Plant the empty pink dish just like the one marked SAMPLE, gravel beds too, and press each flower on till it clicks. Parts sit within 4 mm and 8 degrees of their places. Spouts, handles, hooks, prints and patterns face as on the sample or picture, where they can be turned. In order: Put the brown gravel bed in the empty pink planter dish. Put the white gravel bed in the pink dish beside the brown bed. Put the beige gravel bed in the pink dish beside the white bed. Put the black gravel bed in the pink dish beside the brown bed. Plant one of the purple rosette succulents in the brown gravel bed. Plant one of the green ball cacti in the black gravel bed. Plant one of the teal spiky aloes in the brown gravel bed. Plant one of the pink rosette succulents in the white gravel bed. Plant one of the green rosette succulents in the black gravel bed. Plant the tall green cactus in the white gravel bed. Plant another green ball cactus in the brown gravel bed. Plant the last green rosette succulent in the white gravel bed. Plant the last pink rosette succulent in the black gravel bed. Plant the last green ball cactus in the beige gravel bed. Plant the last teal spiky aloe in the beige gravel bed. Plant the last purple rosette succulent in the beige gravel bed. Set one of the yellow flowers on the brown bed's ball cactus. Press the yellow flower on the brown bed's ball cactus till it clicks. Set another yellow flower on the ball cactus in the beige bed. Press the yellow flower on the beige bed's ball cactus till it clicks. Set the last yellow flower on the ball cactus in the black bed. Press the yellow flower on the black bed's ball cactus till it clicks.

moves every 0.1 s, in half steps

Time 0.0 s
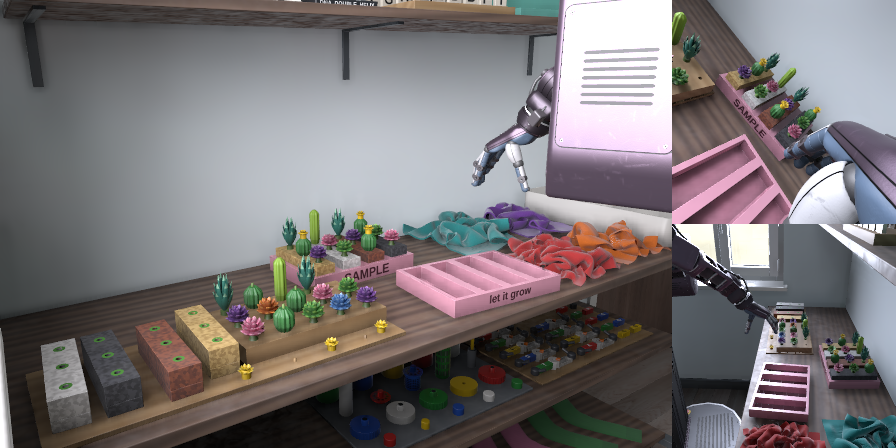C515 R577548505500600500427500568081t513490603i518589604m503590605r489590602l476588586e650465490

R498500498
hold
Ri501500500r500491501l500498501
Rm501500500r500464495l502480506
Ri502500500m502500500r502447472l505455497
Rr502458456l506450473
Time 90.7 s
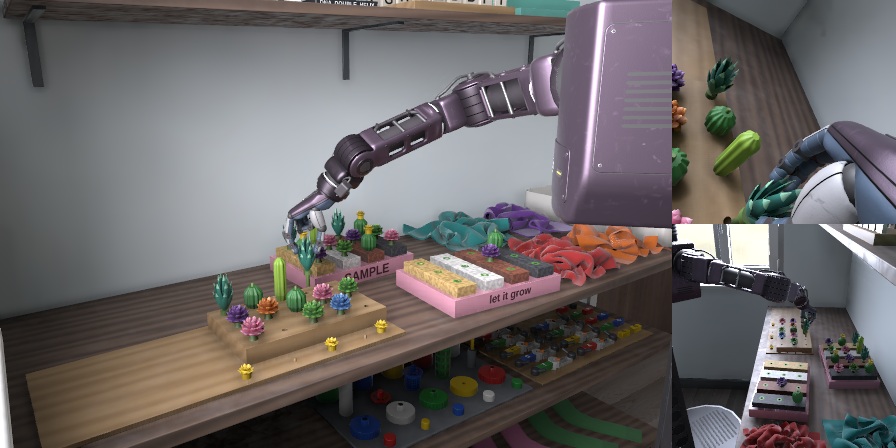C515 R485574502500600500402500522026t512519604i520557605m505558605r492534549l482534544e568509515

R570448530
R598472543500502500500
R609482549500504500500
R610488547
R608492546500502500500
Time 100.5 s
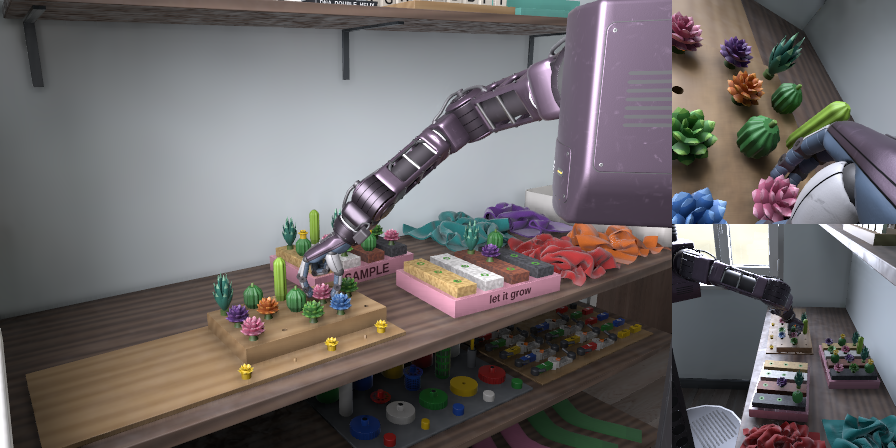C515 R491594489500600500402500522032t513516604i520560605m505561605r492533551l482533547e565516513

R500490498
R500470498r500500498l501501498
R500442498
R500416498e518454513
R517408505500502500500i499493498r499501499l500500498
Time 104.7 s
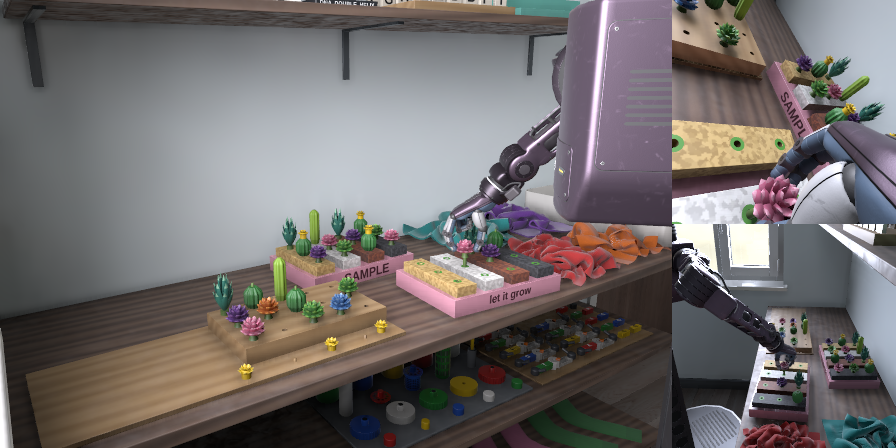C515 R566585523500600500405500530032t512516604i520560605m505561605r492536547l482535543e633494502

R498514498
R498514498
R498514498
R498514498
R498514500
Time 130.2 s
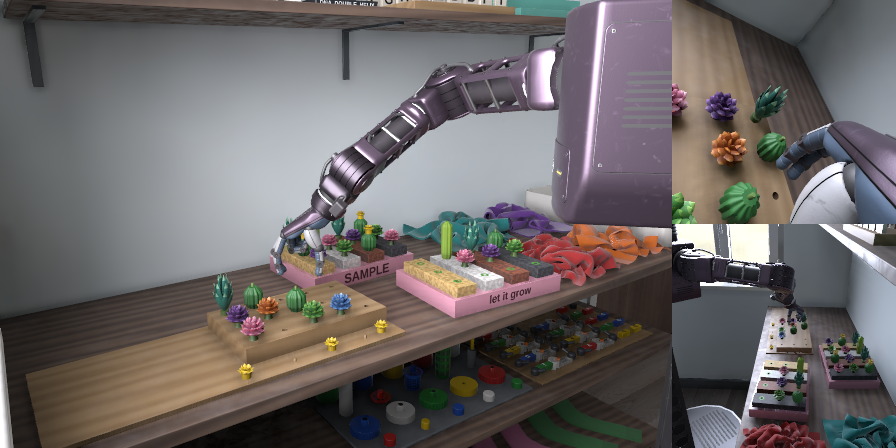C515 R481581482501600500403501523056t512505605i520574605m505574605r491533556l482533550e554505510

R486524488
hold
hold
hold
hold
hold
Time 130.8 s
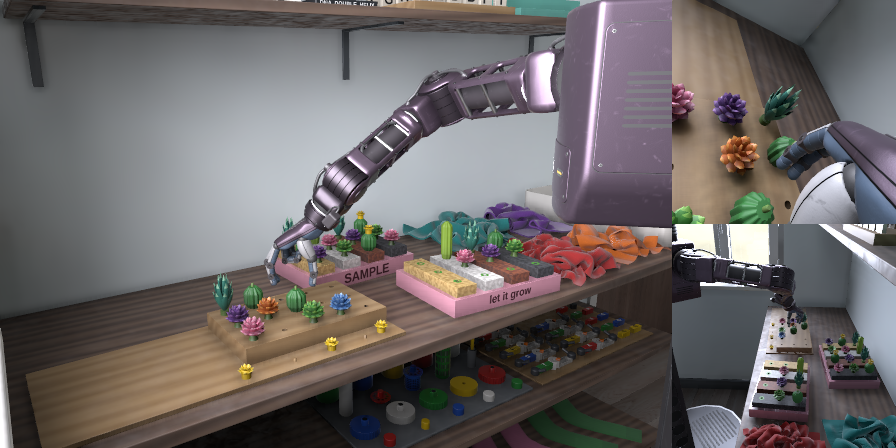C515 R479585481501600500403501522056t512505605i520574605m505574605r491533556l482533550e552507509

R504498499
hold
hold
R500498498
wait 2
R502522498t500511500i500489500m500488500
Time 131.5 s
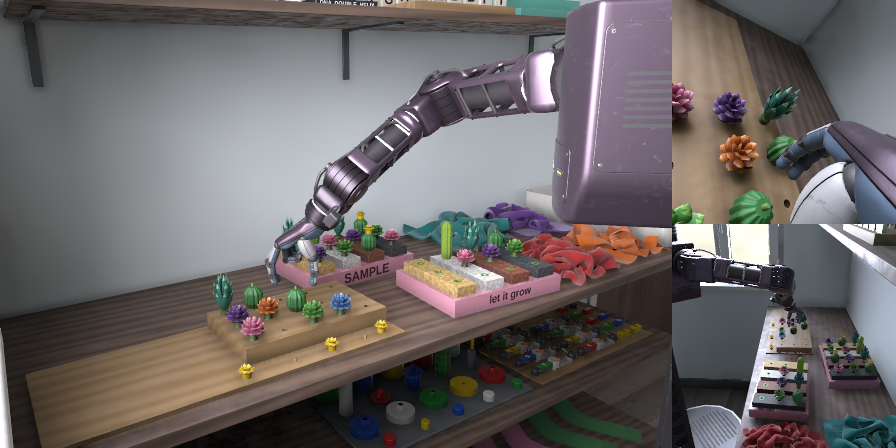C515 R480585481500600500403500522056t512505605i520574606m505573605r491533556l482533550e552507509

R502544498
R500546498t500510500i500489500m500488500e489526490
R500534498502500502500t500510500i500489500e491516492
R500520498t500509500i500494500m500494500e495510495
Rt500500499m500497500
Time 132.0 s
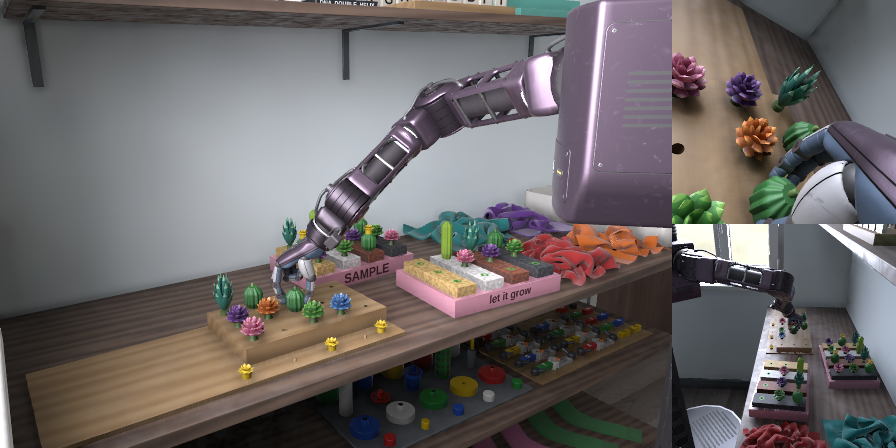C515 R480593481499600500402499522029t512517605i520559606m505559606r491533556l482533550e550512507

Rt501505499i500497499m500497499r500500499
Rt501511497i499494498m500494497r500500498l501500498
Rt502516496i499493498m500493497r500500497
R502502498l501500498
Rt502516496i499493498r500500498l500500498
Rr500500498l500500498
Rm499493498r500500498l500500498
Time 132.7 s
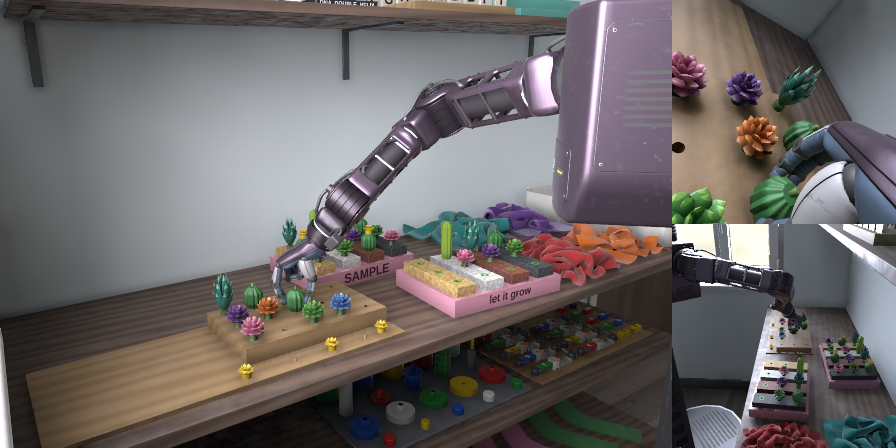C515 R480594481499600500402499522027t513518604i520558605m505558605r492533552l482533546e550512507

R500492498
R500472498r500500498l500501498
R502446498
R504424499
R526426504t501515497r500501498l500501499
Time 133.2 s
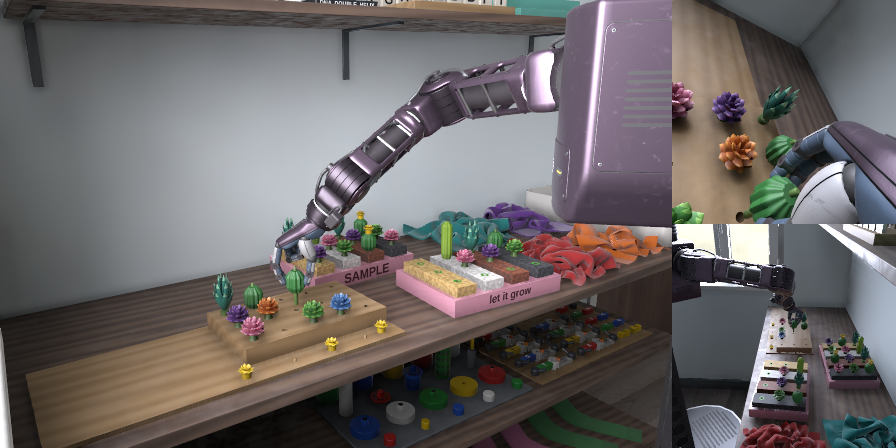C515 R480582481499600501403499522027t513518604i520558605m505558605r492533549l482534544e552507509

R562446518
R592468530500502500500e593478536
R606482534
R606490532
R605492530500502498500r500501499l500500499
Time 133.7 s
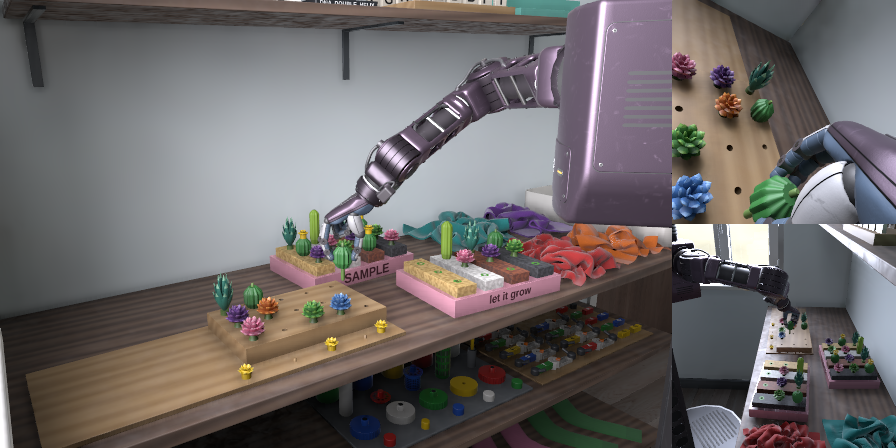C515 R504576489499600501403499523027t513518604i520558605m505558605r492534548l482535543e576503517

R605494530500504498500
R604494532
R606496534500502500500
R606494534500502500500t500515497m501493498r500501500
R604494532500504500500
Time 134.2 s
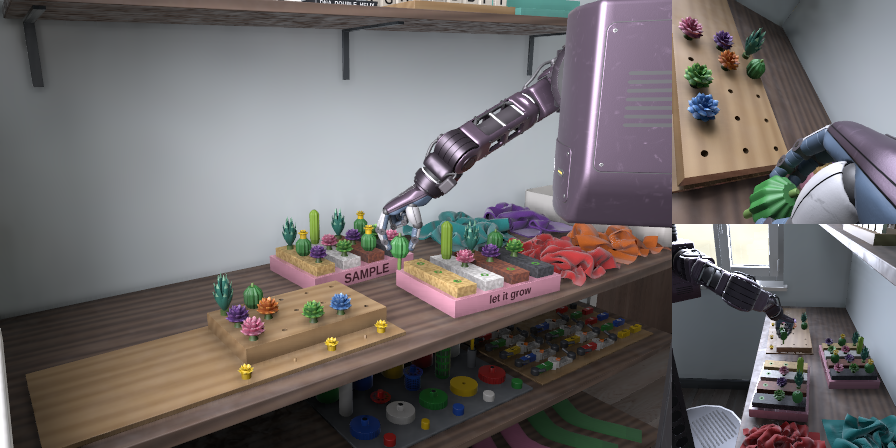C515 R531574498499600501403499526027t512518604i520558605m505558605r492535547l481535542e609502515

R602494531e626492448
R602496533e620488439
R604496534500502498500
R606494534500504498500
R604494534
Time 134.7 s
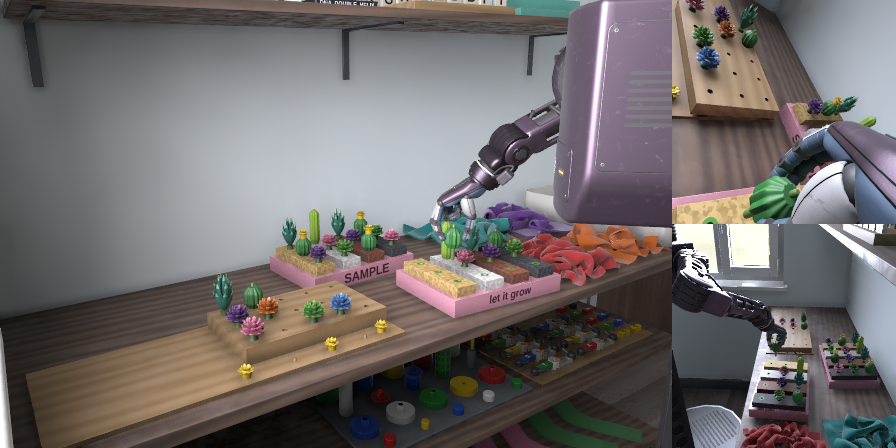C515 R558573507499600501404499528028t512518605i520558605m506558605r492536547l481535542e637497500

R602498533500502500500
R604500536500504500500
R600506535
R590512531
R573522524
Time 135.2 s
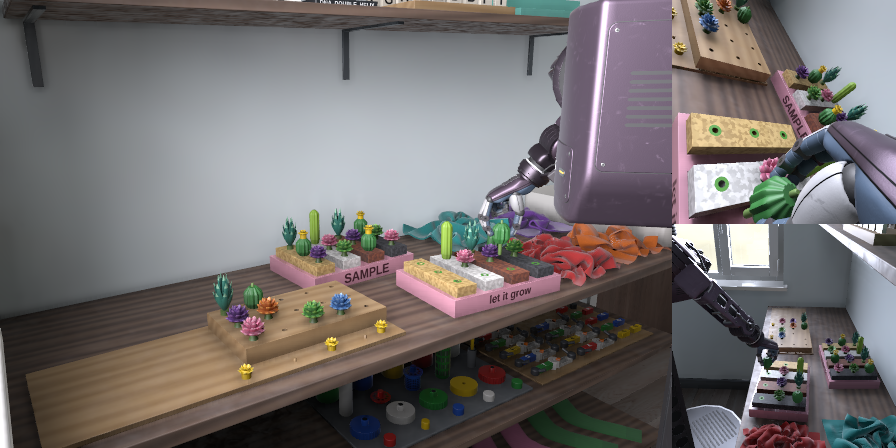C515 R584574516499600500405499530028t512518605i520558605m506558605r492536547l481535542e641477492

R550530516
R527528507
R508516501t502516496
R500504498500502498500
hold
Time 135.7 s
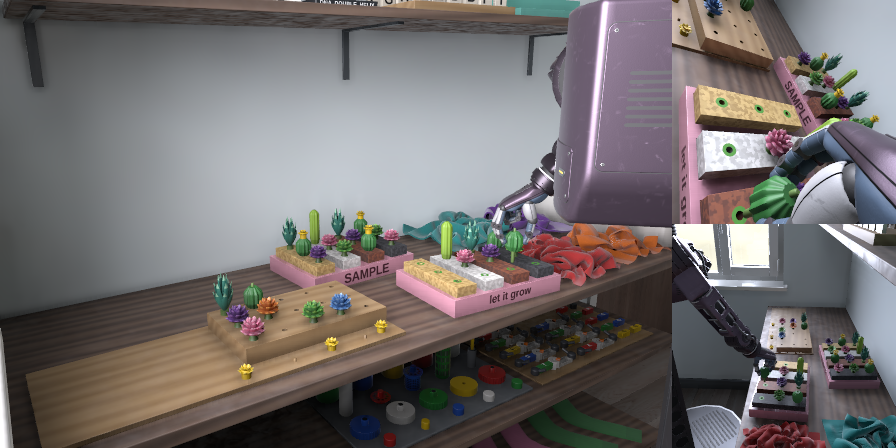C515 R589579518499600500405499531027t512518604i520558605m506558605r492536547l481535542e640478493

hold
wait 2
R494500499
hold
hold
R496500497
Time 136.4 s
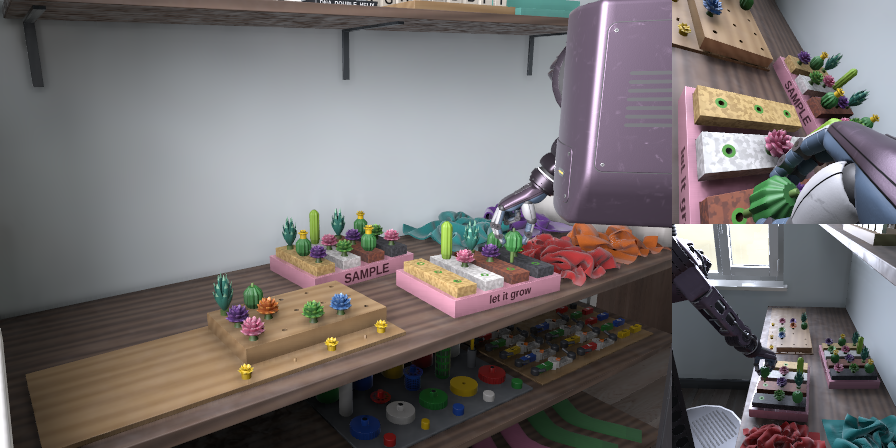C515 R589579518500600500405500531027t512518604i520558605m506558605r492536547l481535542e640478493

hold
hold
hold
R498504498
R498510498
R499512496502500498500
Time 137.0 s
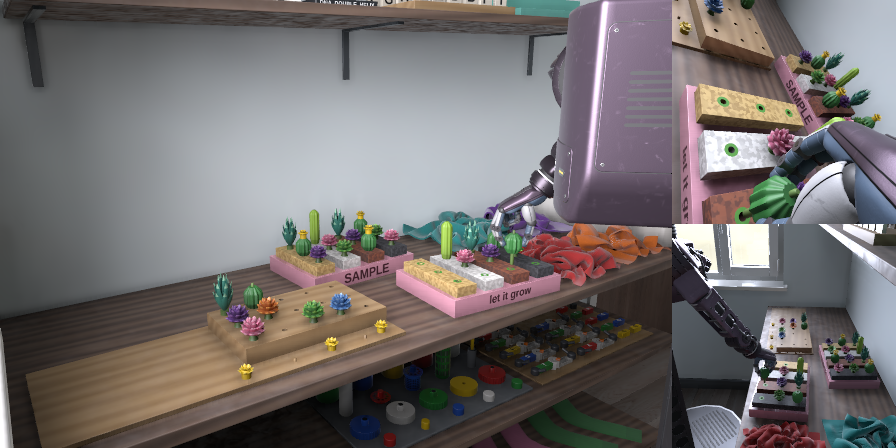C515 R589580518500600500405500531027t512518604i520558605m506558605r492536547l481535542e641480493

R498512498
R496510499
R493510503
R495510503
R498510500
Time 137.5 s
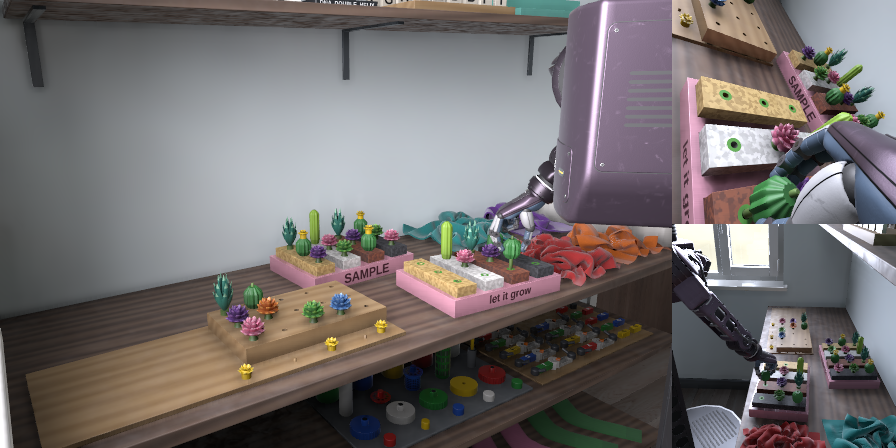C515 R589583518500600501405500531027t512518604i520558605m506558605r492536547l481535542e642483493

R498510498
R498512498
R498514498
R496514497
R498514498
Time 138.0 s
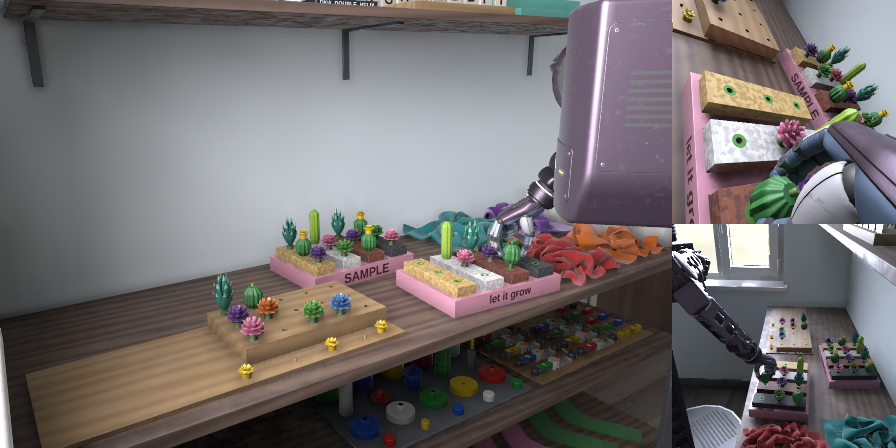C515 R588586518500600501405500531027t512518604i520558605m506558605r492536547l481535542e643486493

R498514500
R498514500
R498514498
R498514498
R498514498t503515496m499492497
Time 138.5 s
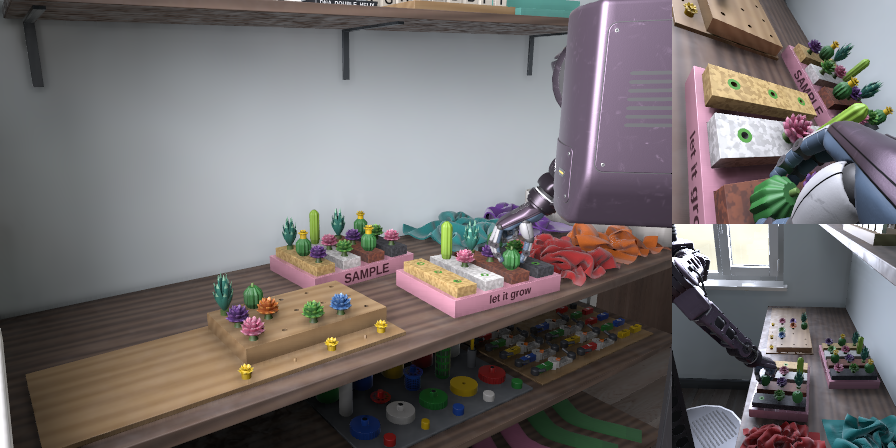C515 R588589518500600501405500531027t512518604i520558605m506558605r492536547l481535542e643490493

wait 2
R498504500
hold
Rt502515497i499493499m500493498
Rt501507499i500497500m500497499
R498502498t500499500i500501500m500501500
Rt500498500i500502500m500502500
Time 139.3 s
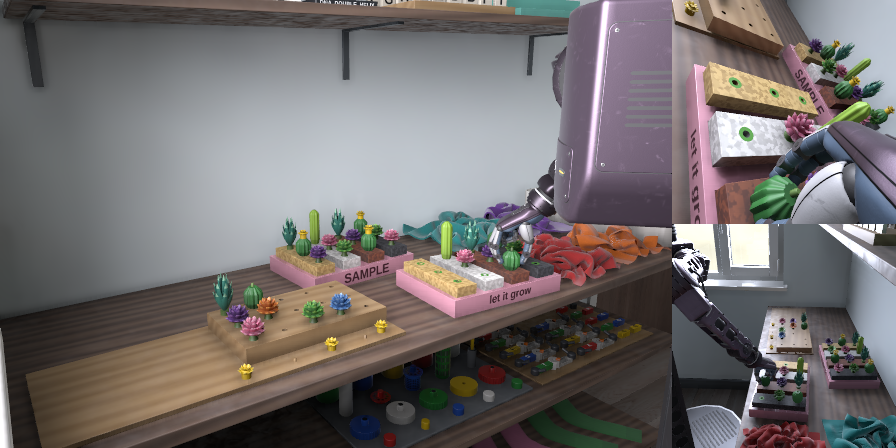C515 R588589518500600501405500531029t513517604i520558605m505559605r492536547l481535542e643490494

R498500500t500496500i500504500m500504500
R498488500t500489500i500513500m500513500r500500501l500499502
R498474498t500486500i500515500m500516500r500499503
R489460492500498500500t500491500m500511500r500497504l501499505
R472452485500496500500r500499505l501500503
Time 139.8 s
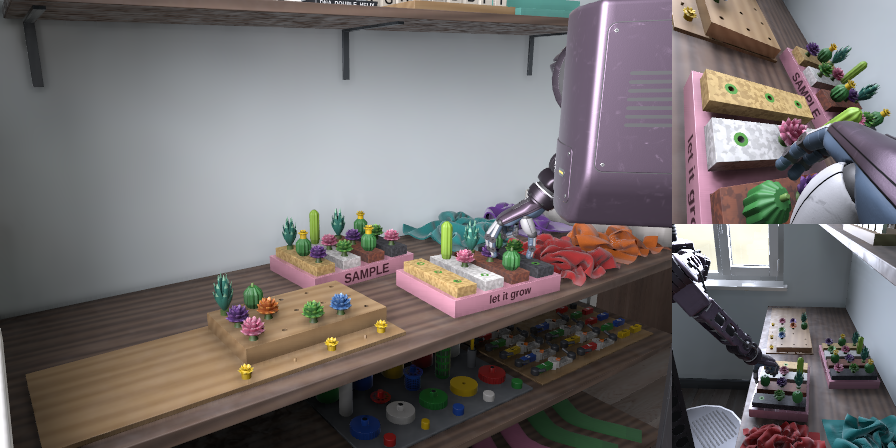C515 R588585518500600501405500530058t512504604i520574605m505574605r492534550l482534545e643486493

R444460472500494500500l500500502
R417474460500494500500r500501503l500500501
R401486451498492500500r500500502l500500501
R395492448498490500500l500500501
R395496448500490500500r500500501l501499502
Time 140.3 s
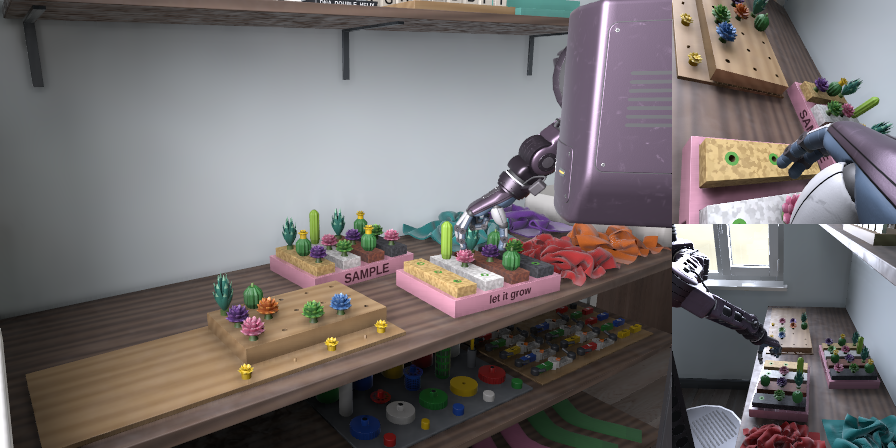C515 R568579508501600501403500524060t512503604i520575605m505575605r492534554l482534548e643494494

R393496448500490502500r500500501
R393498448500488500500l500500501
R395498450500488500500l500500501
R395498450500488500500e383506572
R395498450500488500500e365484571
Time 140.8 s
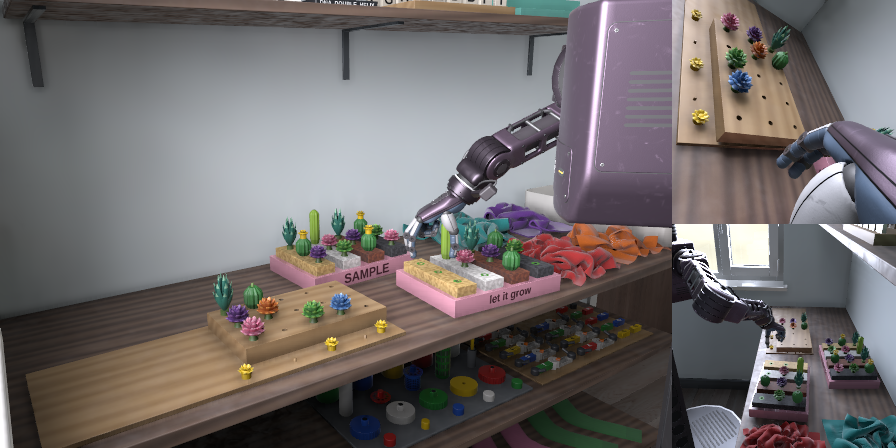C515 R542578495500600501401500514060t512503604i520575605m505575605r492534555l482533550e623505509

R397498448500488500500e357482557
R395498446498490500500e358488537
R395498446498490502500e365498522
R395498446500488502500
R395500446500488500500
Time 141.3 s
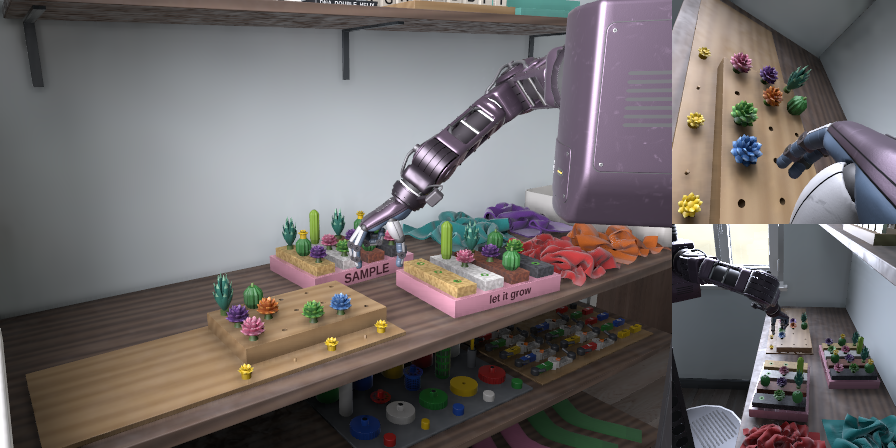C515 R515578482500600500400500504060t512503604i520575605m505575605r492534555l482533550e587503518

R397502448500490500500
R401508449500492502500
R409514452500492502500
R427524464
R451532476500496500500e441512476
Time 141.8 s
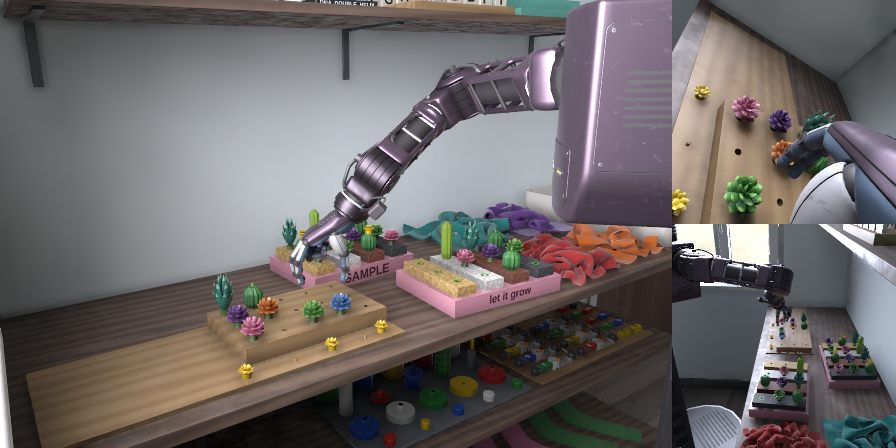C515 R491581470500600500400500497060t512503604i520575605m505575605r492534555l482533550e559506512

R474528486
hold
hold
R502498498
hold
